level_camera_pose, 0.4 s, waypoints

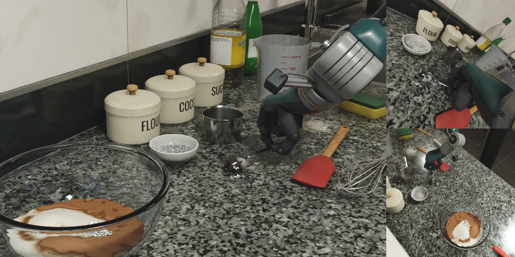R 144 365 791, -10 99 8, -40 -12 91, 0, tips 17 37 106, 19 53 107, 6 43 67, -10 41 59, -21 41 54. Camera 391, 1 38 92, 100 -2 0
R536591448490599508460488591000t500500500i500500500m500500500r500500500l500500500

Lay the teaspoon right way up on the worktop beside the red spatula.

R536586448484599505462489592000t501506497i501495499m500501497r499502497l500501498
